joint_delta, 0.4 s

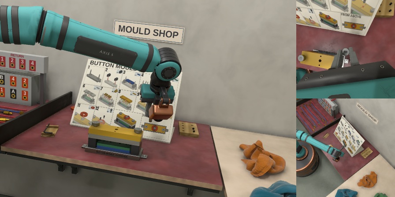R joints 43 11 90 29 76 90, 660 -413 154, 37 31 -88, 65 -76 1, 22. Base. Camera -194 -816 444, 87 43 -24, 47 -88 11

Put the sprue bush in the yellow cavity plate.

R502398630500488473478 B500500500
